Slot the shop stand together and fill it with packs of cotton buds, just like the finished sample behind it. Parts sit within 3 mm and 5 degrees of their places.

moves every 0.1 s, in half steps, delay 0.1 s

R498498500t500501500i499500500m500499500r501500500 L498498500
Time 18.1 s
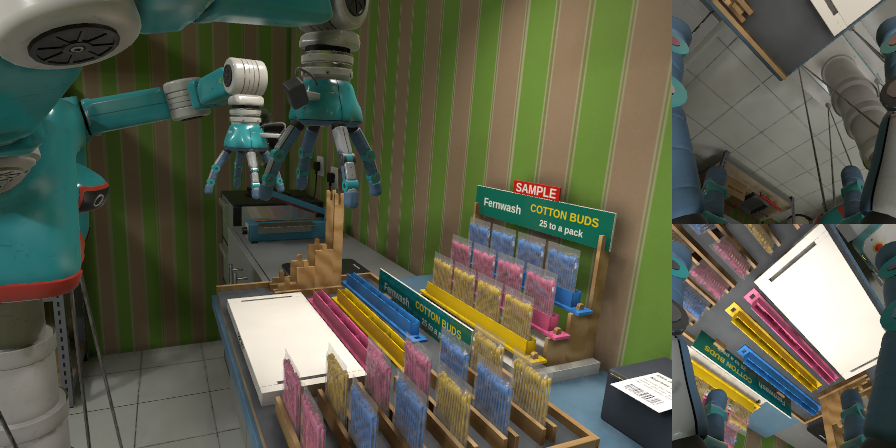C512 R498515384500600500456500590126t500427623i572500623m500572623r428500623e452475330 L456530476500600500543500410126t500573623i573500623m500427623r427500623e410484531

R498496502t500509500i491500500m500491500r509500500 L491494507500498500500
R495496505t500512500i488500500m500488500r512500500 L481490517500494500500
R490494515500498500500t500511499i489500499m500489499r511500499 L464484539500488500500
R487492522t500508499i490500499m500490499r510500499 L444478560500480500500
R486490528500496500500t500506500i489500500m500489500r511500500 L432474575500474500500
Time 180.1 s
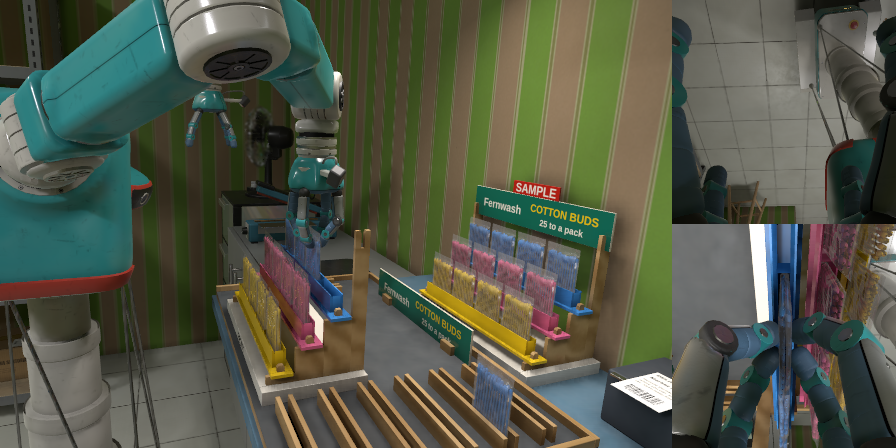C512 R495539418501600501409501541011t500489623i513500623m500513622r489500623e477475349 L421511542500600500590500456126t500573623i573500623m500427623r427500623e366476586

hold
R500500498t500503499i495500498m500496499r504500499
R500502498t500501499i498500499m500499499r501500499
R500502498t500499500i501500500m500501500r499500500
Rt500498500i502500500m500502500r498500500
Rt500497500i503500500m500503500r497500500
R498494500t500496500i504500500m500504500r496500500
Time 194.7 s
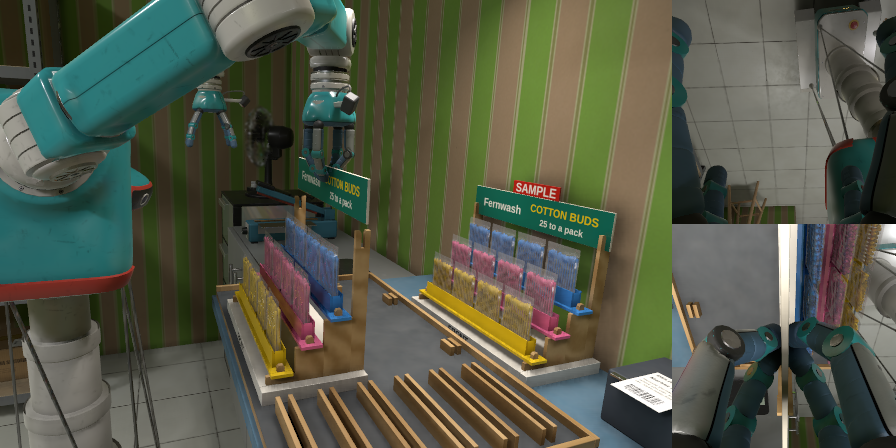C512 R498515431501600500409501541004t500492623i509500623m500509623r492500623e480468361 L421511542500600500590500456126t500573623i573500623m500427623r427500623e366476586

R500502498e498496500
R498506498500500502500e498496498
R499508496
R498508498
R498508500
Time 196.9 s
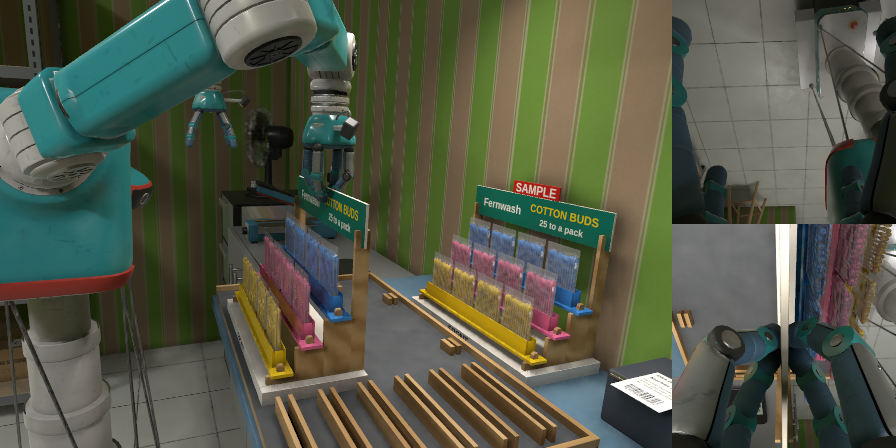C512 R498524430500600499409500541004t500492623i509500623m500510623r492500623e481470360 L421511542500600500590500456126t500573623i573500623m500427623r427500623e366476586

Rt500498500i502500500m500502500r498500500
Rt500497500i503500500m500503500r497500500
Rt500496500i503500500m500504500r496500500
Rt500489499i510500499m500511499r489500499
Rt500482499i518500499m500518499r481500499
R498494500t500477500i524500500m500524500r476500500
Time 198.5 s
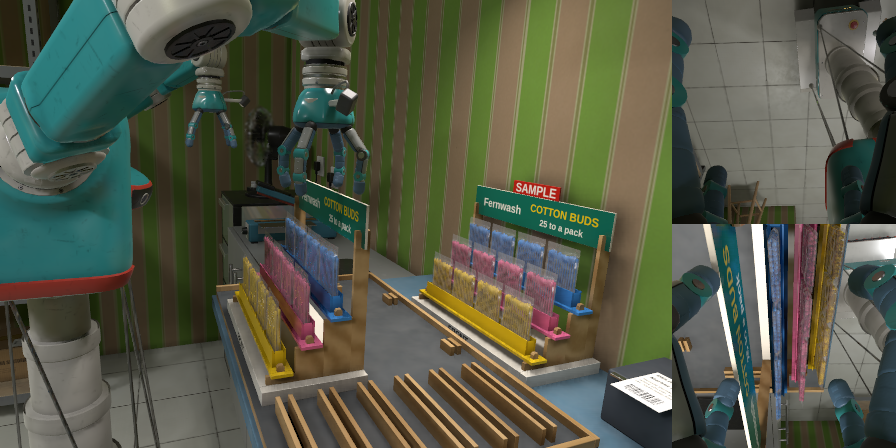C512 R496516404500600500409500541099t500444623i556500623m500556623r444500623e467472338 L421511542500600500590500456126t500573623i573500623m500427623r427500623e366476586

R491510398
R491510402
R492508420
R494504443
R497502469
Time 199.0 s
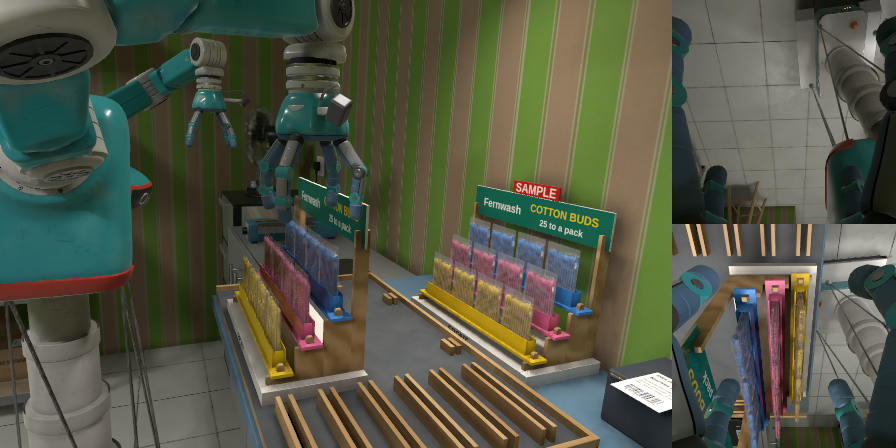C512 R494520376501600500409501541099t500443623i557500623m500556623r444500623e447479321 L421511542500600500590500456126t500573623i573500623m500427623r427500623e366476586

R500500490
R500498498
hold
hold
hold
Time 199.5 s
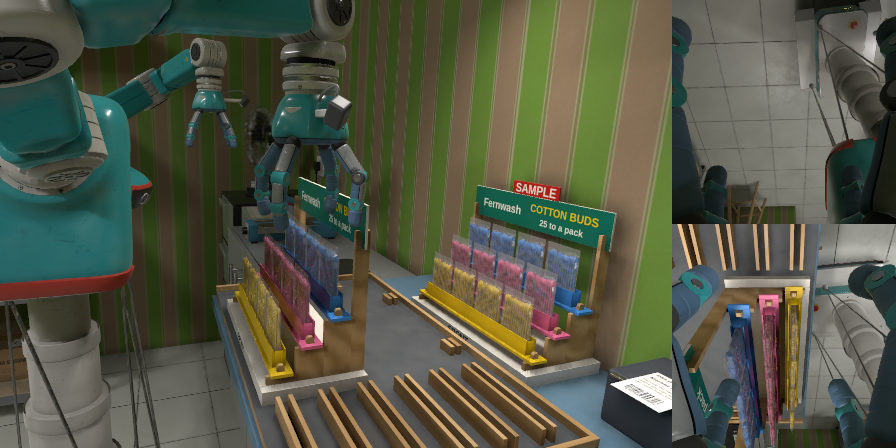C512 R494520374501600500409501541099t500443623i557500623m500556623r444500623e446479320 L421511542500600500590500456126t500573623i573500623m500427623r427500623e366476586

hold
hold
hold
hold
hold
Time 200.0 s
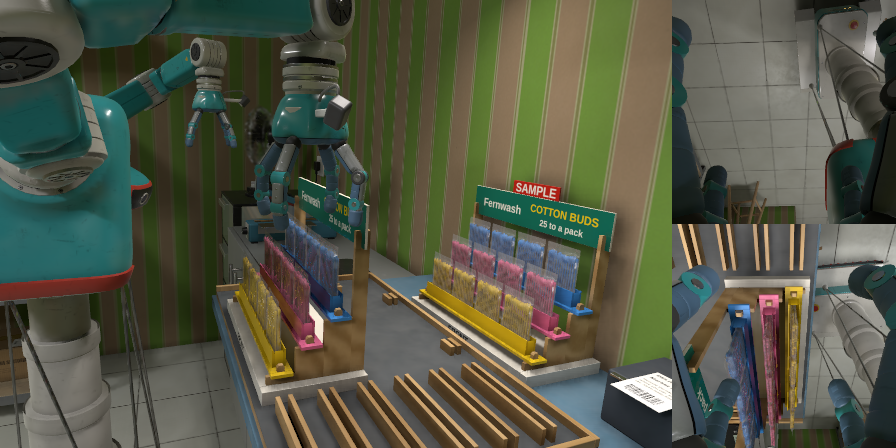C512 R494520374501600500409501541099t500443623i557500623m500556623r444500623e446479320 L421511542500600500590500456126t500573623i573500623m500427623r427500623e366476586

done
